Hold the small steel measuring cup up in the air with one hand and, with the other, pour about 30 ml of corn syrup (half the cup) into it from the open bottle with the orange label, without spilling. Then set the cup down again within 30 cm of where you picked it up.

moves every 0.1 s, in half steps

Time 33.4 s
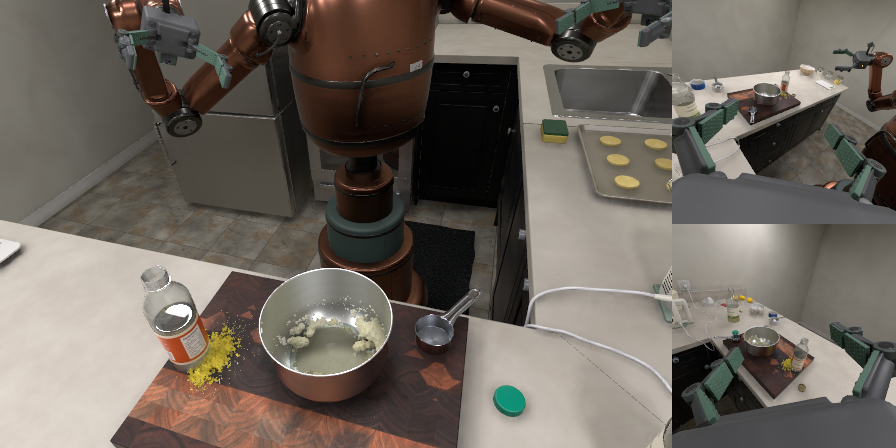C538 R432549422537522410419459457138e381606523 L603547432415528456456506589138e651577536

hold
R499506494502502500500 L495506495
R499514484506504497496 L490516488502498498489
R498532466511508494500 L478534470505496495500
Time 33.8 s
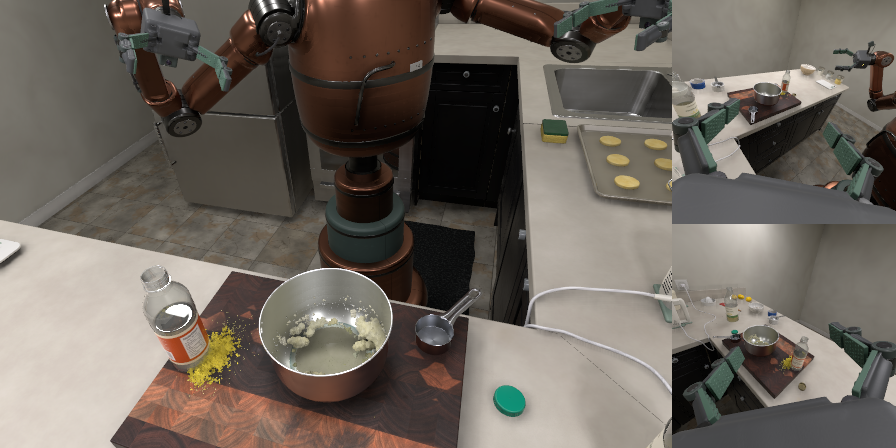C538 R432550420536523409418461458134e381606522 L602549431415529456455506589132e651577536

R496550446519512492493 L466554451508494490481
R495566430524514489500 L455572437510492490500
R493574420528516488495 L450580428510490488485
R492578418530518488500 L449584426510488488500
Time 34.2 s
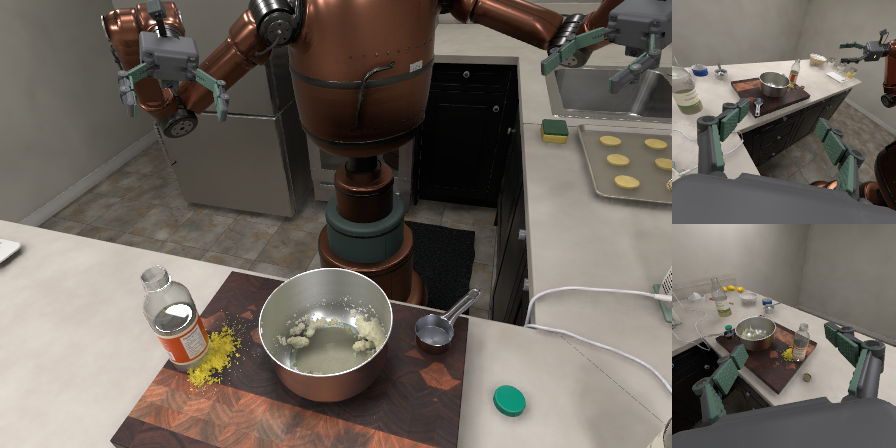C538 R431562408530534411413473460126e380604517 L594561419419537454452503587109e647578530

R494578418530520488495 L447584427510488488481
R495578420528520488500 L447586427510488488500
R494578418528518488495 L447586427510488488483
R494578418528518488500 L447584427512490486500
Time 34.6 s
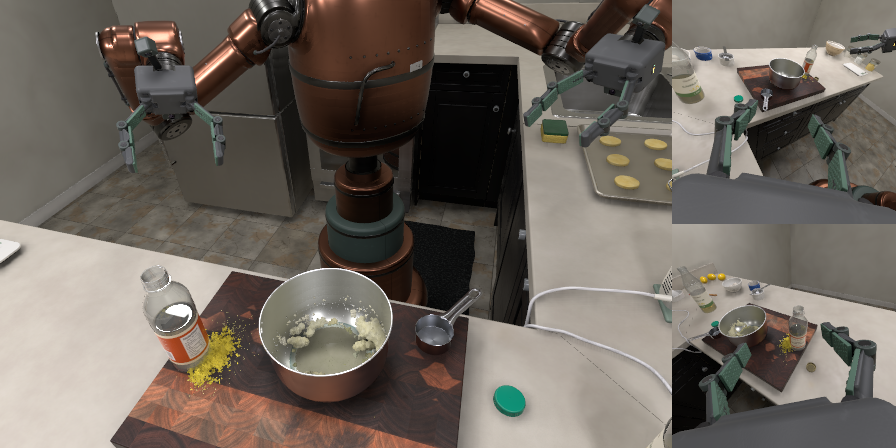C538 R430576393523548415407486467118e379600507 L585577406425546452446502584086e641580522

R494578418528518488495 L449584426512488486482
R496578417526518489500 L449584426510488486500
R498578417524514489495 L450586428510488488484
R503570422519512492500 L448584429510490488500
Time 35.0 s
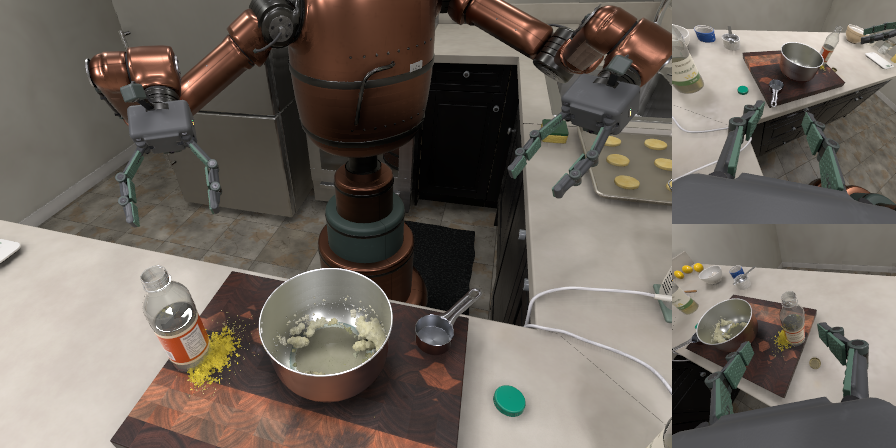C538 R430590378519560422403497475110e381598494 L575592393432555451441500581065e633581512

R507564427511508494495 L447584427512488488482
R508548444506504497500 L445584427510488488500
R507534460 L444582429508490488500
R506518478 L445578435506492491500
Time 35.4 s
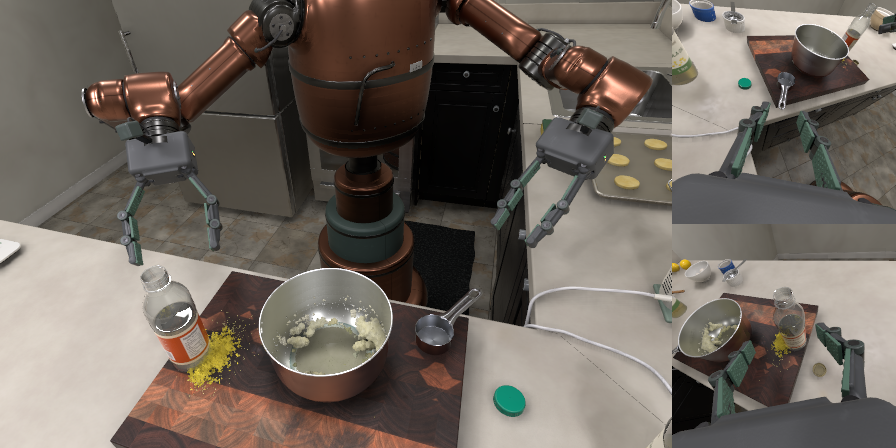C538 R431599368518563424403500477105e385598487 L565607380439562451437499578050e620581501

L448570443503494493500
L457556457501496496500
L470538471
L483520483
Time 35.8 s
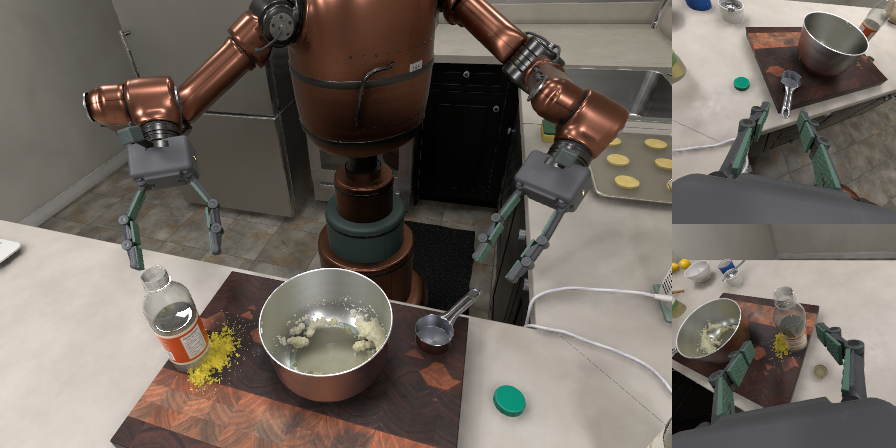C538 R431599367518562424403500477105e385599486 L558616372441564451436500577050e608580494

hold
hold
hold
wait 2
R490508500 L494506499
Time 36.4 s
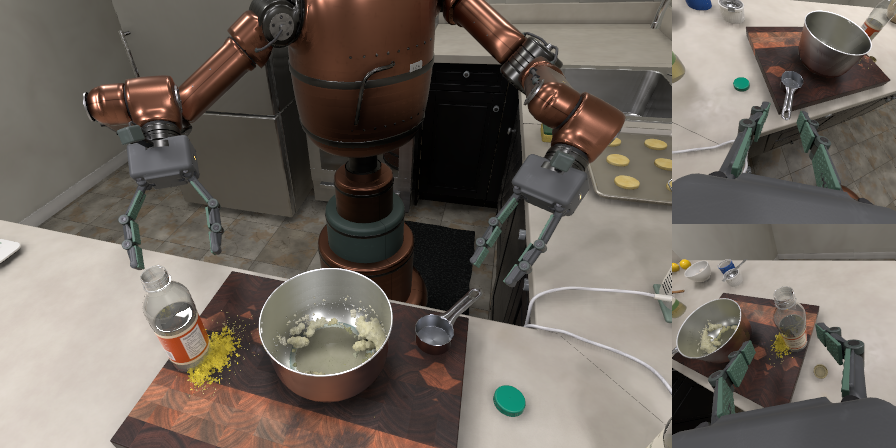C538 R431599367518562424403500477105e385599486 L557617372442564450435500576050e606580494

R481520496 L484514499
R479538477e511518502 L470526493
R488550459e522522488 L463534487
R502556445 L463538478
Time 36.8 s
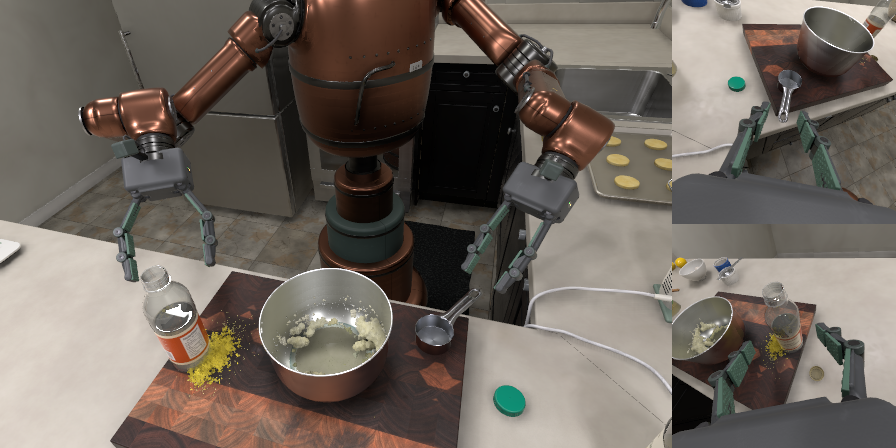C538 R428605364518562424403500477105e387601487 L553621371441564451436500576050e603581492

R511554439 L465538474
R513548442 L469534475500498500500
R513540451500502500479 L472530479500498500486
R509530464 L479522484
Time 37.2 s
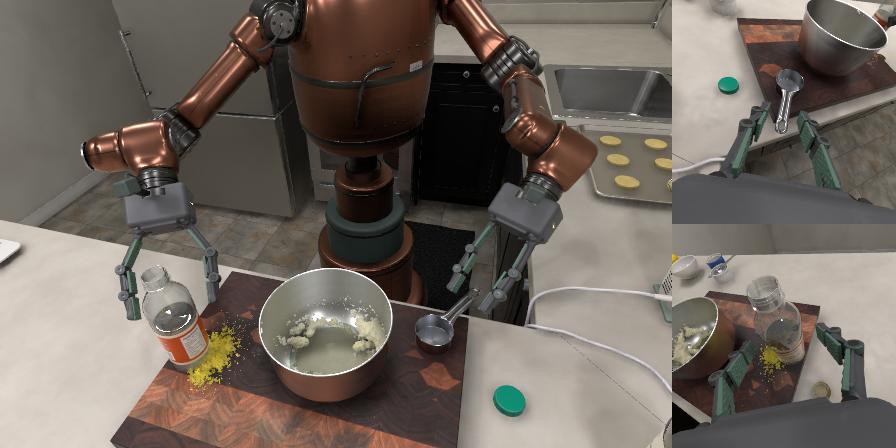C538 R430614353518563424403500477103e392604481 L547628366441564451435500576049e593580488

R508518476 L486514488
R504508489
R501502496498500500500
hold
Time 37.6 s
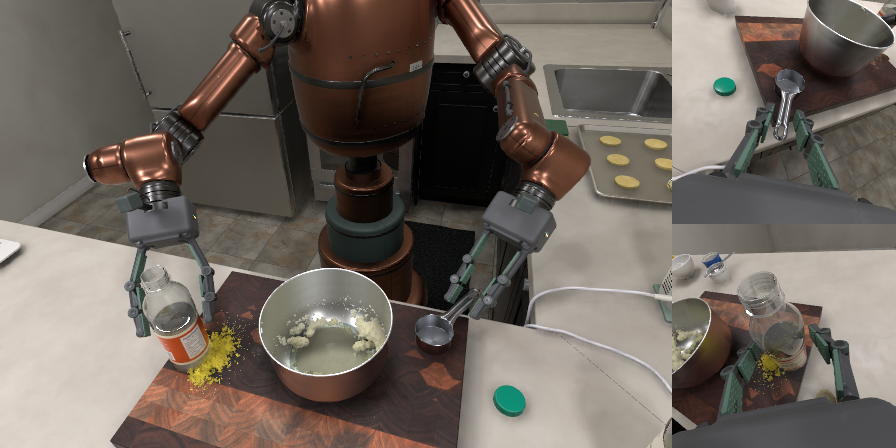C538 R431617350518563424403500478084e394604478 L545630365442564450435500576036e589578487

R500498500500500500474 L500498500500500500464
R500498502500500500500 L500500500
hold
R502500502 L500500500
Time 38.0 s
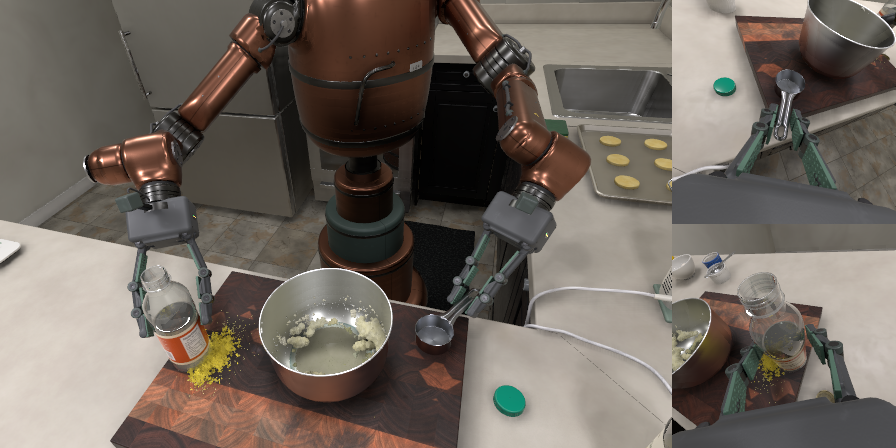C538 R431617350518562424403500478071e394604478 L545630365442564450435500576021e588578487

hold
hold
hold
R500500500
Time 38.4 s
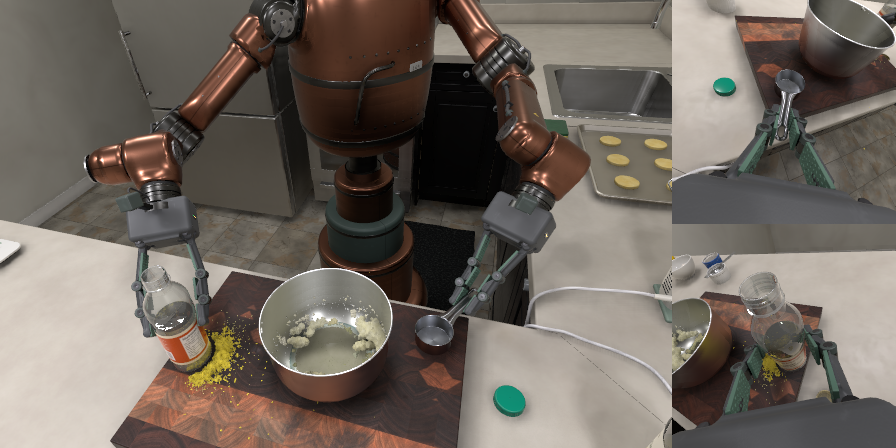C538 R431617350518562424403500478064e394604479 L545630364442564450435500576016e588578487

hold
hold
hold
hold
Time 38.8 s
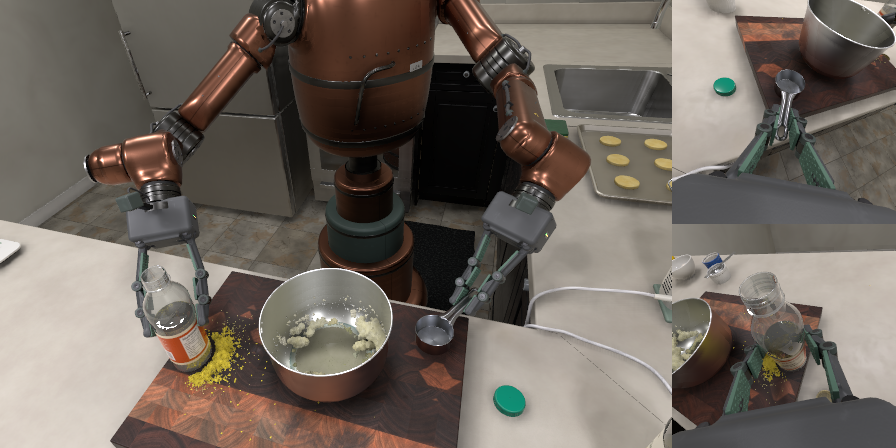C538 R431617350518562424403500478064e394604479 L545630364442564450435500576016e588578487

R500486500 L500494500
R500466500500498502500 L500486500
R499430504499492504500 L500474502
R498394511496486509500e477450478 L501462504500502500500
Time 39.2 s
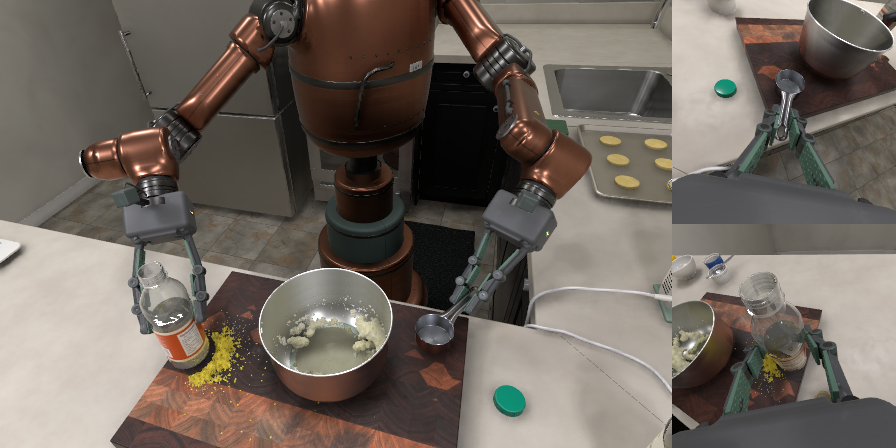C538 R431614350518563424403500477064e393602477 L545629364442564450435500576016e589578487

R499378518497478515500e472440479 L500452508
R502380522496472519500 L498444509500504500500
R512402522496466523500 L496442509500506500500e525480501
R526426521494464523500 L494442511e524478499
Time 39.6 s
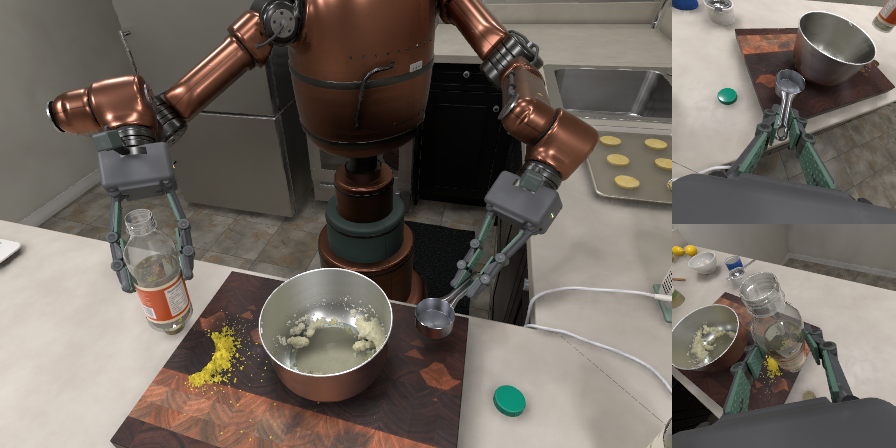C538 R431593353523564426409488461064e388591474 L544619365441565452437500577016e593575487

R540448519494464523500 L494442513500506500500
R550464517494464523500 L495442517498508500500
R554476516495464525500 L490444522498510502500
R556484518495464525500 L489448527500510502500
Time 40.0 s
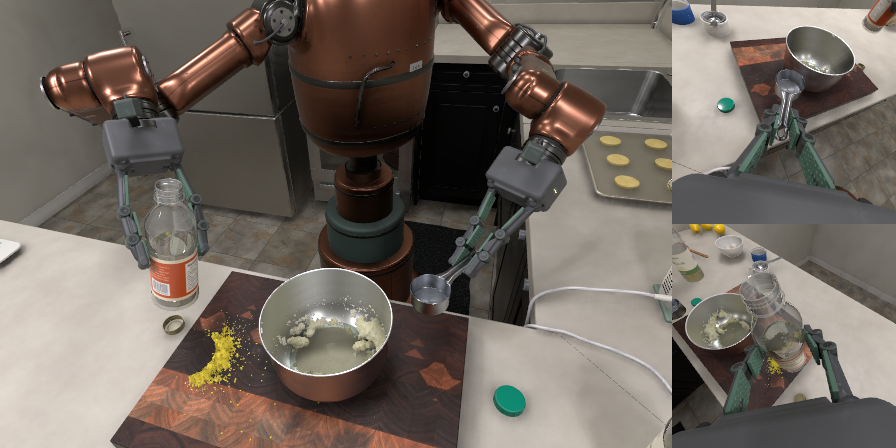C538 R439586356529566430422474443064e386584471 L543609368439564454440501580016e597572487

R560488517494464523500 L484452532500512502500
R562492517494464523500e510486478 L482456536500512500500
R564496516496464523500 L481460540500514500500
R566496516497462525500 L480464543500514500500
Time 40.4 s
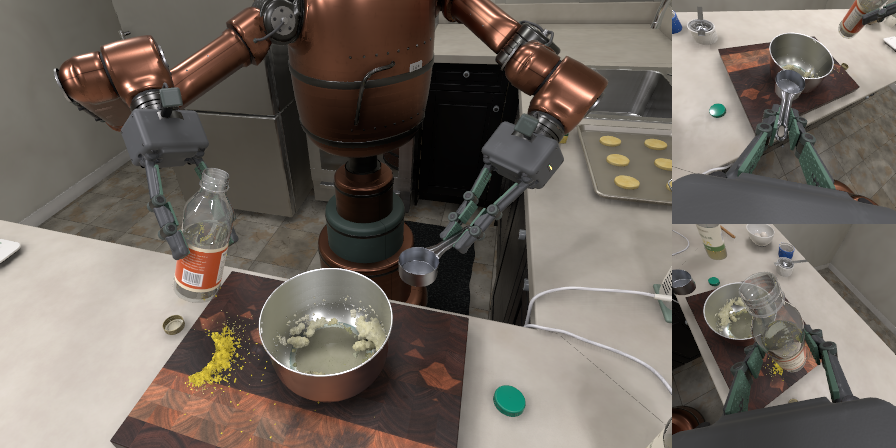C538 R450585358534568436442462428064e388581467 L540601374436565458446500584016e601572488

R564496516497462525500 L478466545500516502500
R562496517494464523500 L476468547500516502500
R562496517494464523500 L474470548500516502500
R565498518494464523500 L474472548500514500500
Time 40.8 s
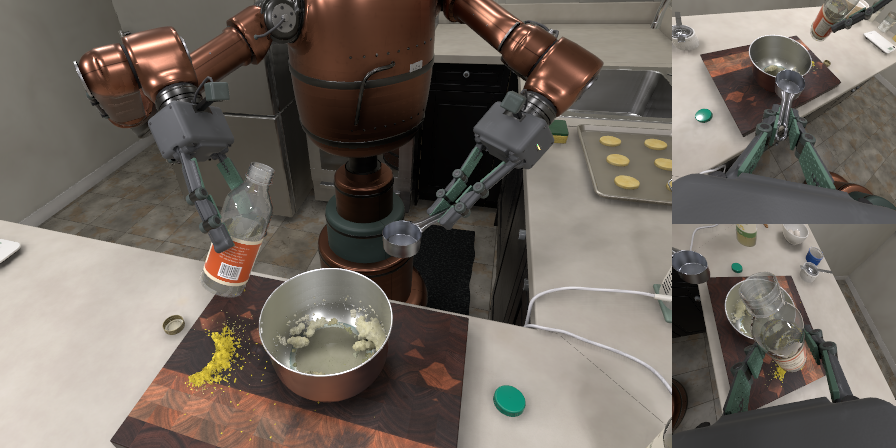C538 R461585361538572442466453419064e390577461 L536595382432564464454500589016e604572490

R564496516495464525500 L477474549500514500500
R564496516495464525500e531486461 L477476549500516500500
R565496518495464525500e532488463 L475474550500516502500
R565498518494464523500 L474474548500516500500
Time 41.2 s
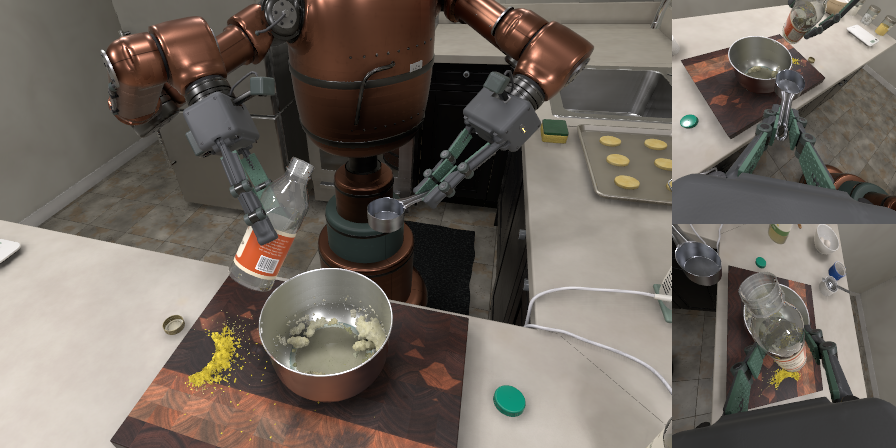C538 R471585363538576448490448415064e395573455 L532592389430564470461500592016e607573491

R563498521491466526500 L478476545500514500500e513492502
R561496523489468527500 L481478540500512500500
R561498529485472529500 L486484531500510502500
R559498532481476530500 L490488520
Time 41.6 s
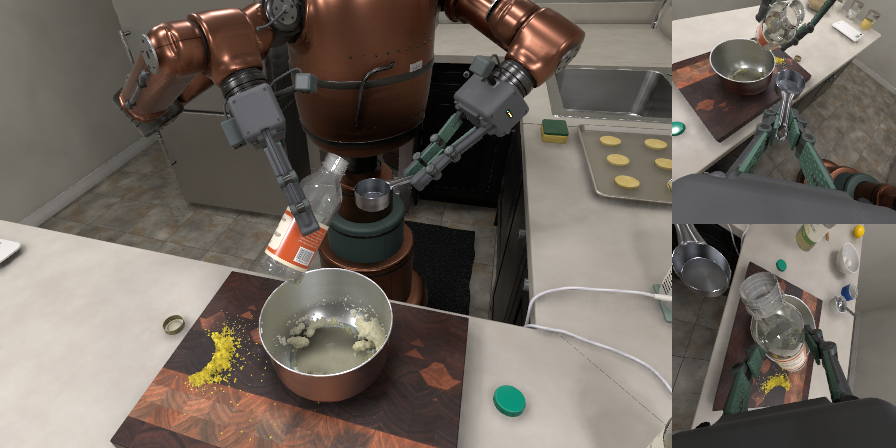C538 R484585367535580451519443420064e401570449 L527587397427564476469501595016e609572492

R549500533479482528500 L496494511
R539498531478488523500 L499496506500502500500
R525498526483494516500 L501498504
R516498517488498510500
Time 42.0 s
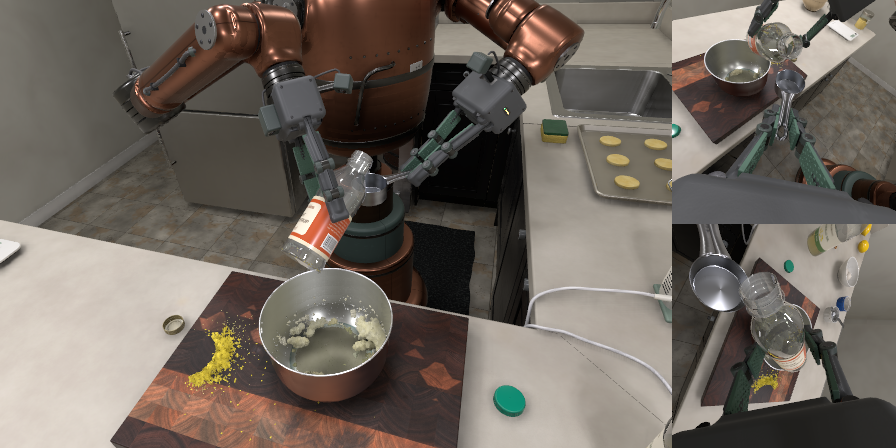C538 R492586372527578444535438430064e403568447 L527587398427564477471500596016e609572492

R506498509
R501498504496500503500 L500500500
hold
hold
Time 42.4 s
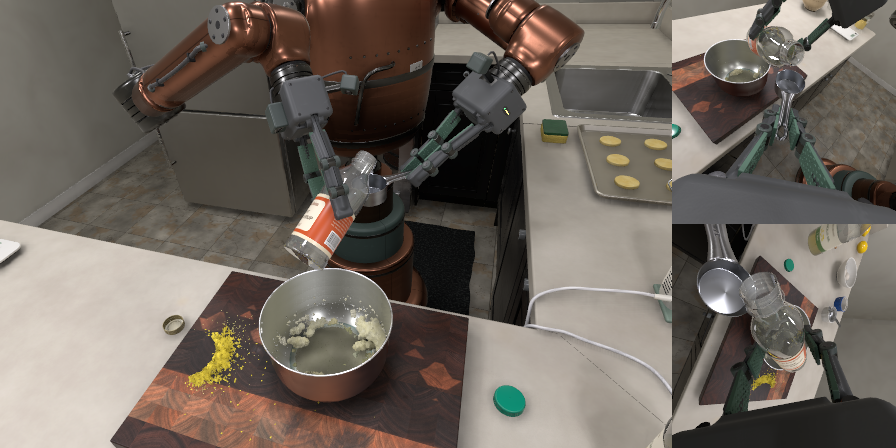C538 R492586373525577442537437432064e403567446 L527587398427564478471500596016e609572492

hold
hold
hold
R501496504 L501498504
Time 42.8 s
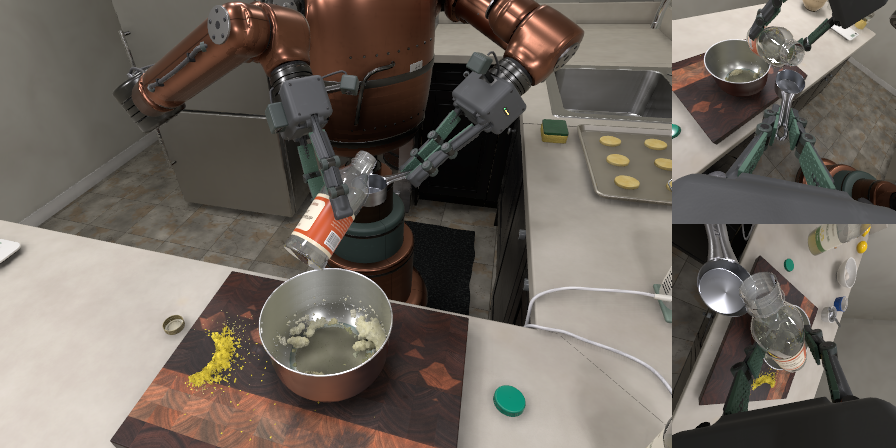C538 R492586373525577442536437432064e403567446 L527587398427564477471500596016e609572492

hold
R503494504
hold
hold
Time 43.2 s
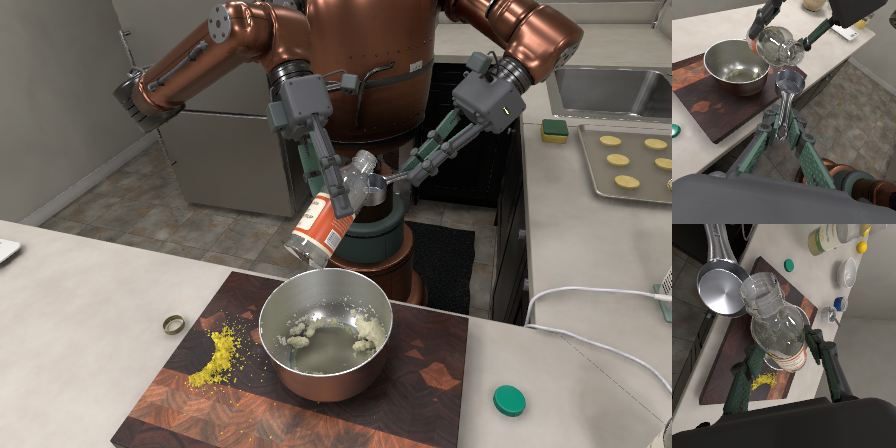C538 R493586374525577442536437432064e403567446 L527587398427564477471500596016e609572492

hold
hold
hold
hold
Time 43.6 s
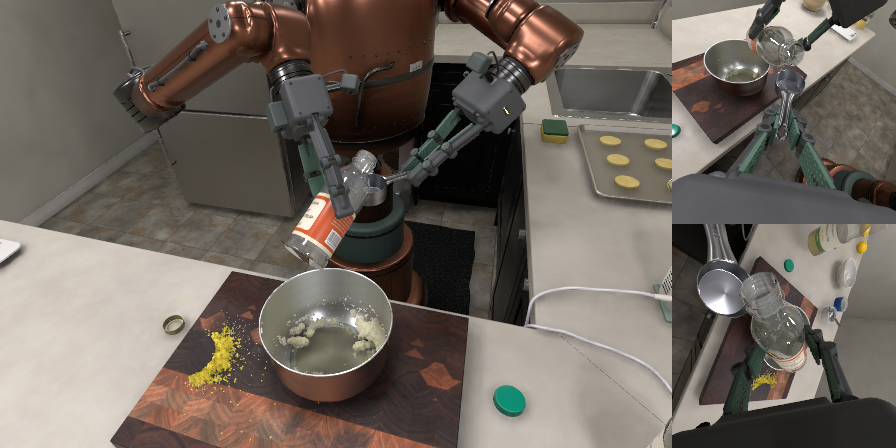C538 R493586373525577442536437432064e403567446 L527587398427564477471500596016e609572492

hold
hold
hold
hold
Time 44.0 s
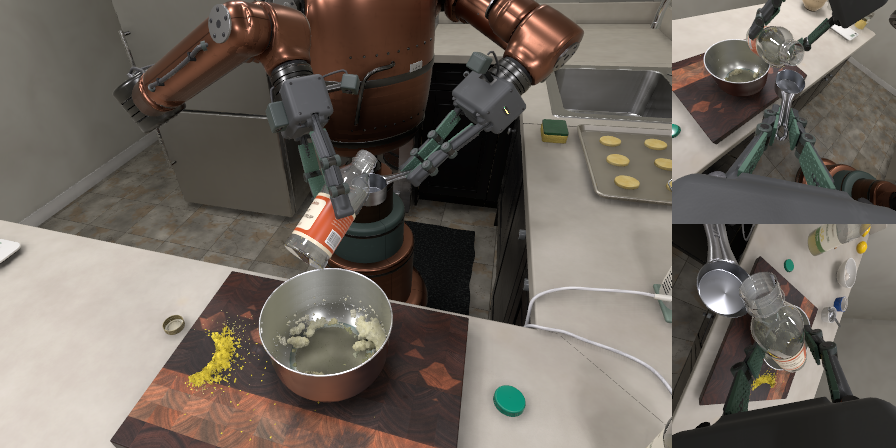C538 R493586373525577442536437432064e403567446 L527587398427564477471500596016e609572492

hold
hold
hold
hold
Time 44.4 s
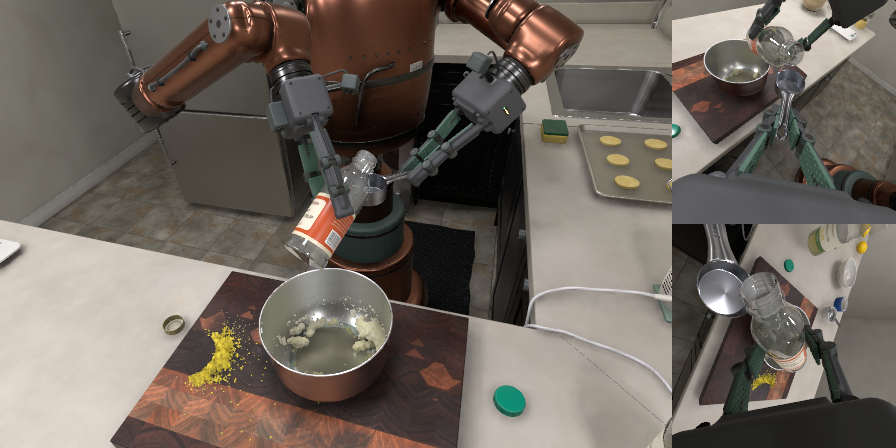C538 R493586373525577442536437432064e403567446 L527587398427564477471500596016e609572492

hold
hold
hold
hold
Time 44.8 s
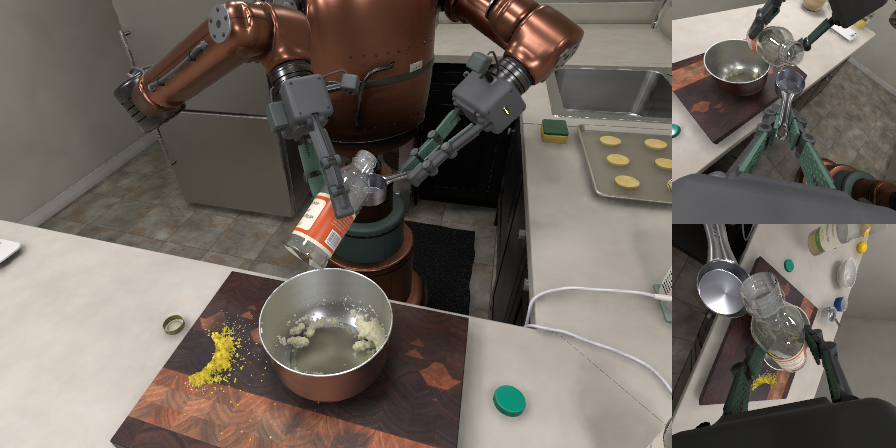C538 R493586373525577442536437432064e403567446 L527587398427564477471500596016e609572492

hold
hold
hold
hold
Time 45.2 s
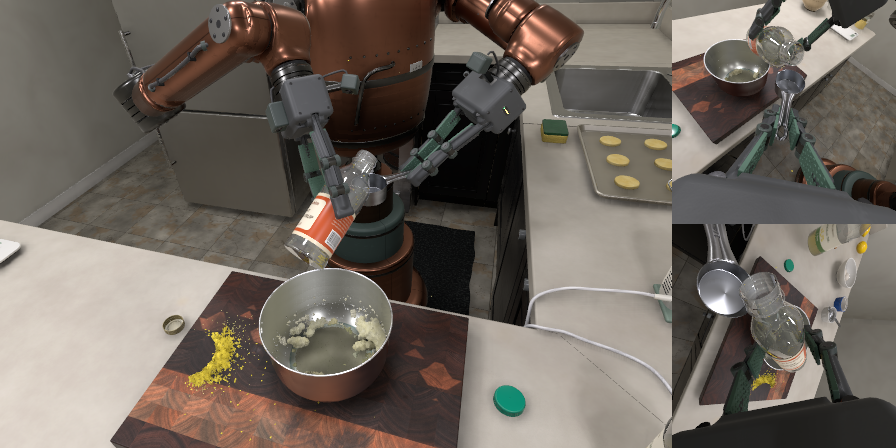C538 R493586373525577442536437432064e403567446 L527587398427564477471500596016e609572492

hold
hold
hold
hold
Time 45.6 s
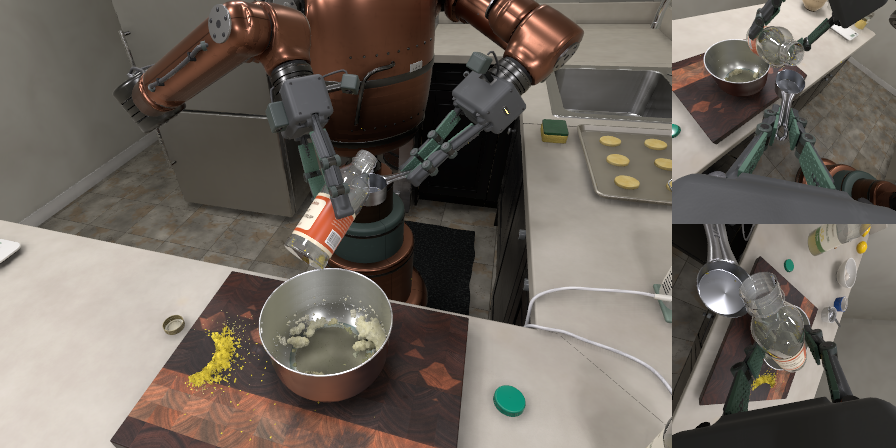C538 R493586373525577442536437432064e403567446 L527587398427564477471500596016e609572492

hold
hold
hold
hold
